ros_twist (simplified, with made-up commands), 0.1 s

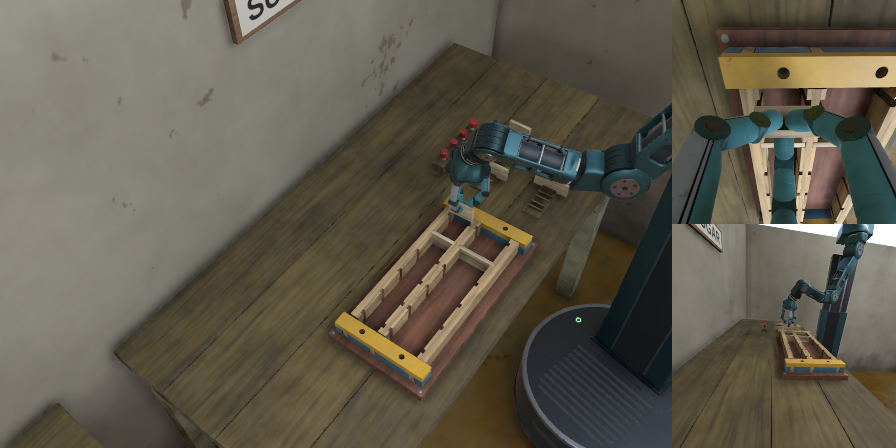R 332 -375 110, 8 5 -100, 27 96 7, 9, tips 0 -11 150, 9 5 150, -14 8 152. Base. Camera 1109 301 1260, -34 -55 -77, -80 60 -7

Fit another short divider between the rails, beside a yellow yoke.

twist: {linear: {x: -0.001, y: 0.001, z: -0.019}, angular: {x: 0.03, y: -0.04, z: 0.00}}
gripper: {position: 0.000}
thumb: {thumb_x: 0.000, thumb_y: 0.000, thumb_z: 0.000}
index: {index_x: 0.000, index_y: 0.000, index_z: 0.000}
middle: {middle_x: 0.000, middle_y: 0.000, middle_z: 0.000}
cmd_vel: {linear: {x: 0.000, y: 0.000}, angular: {z: 0.00}}
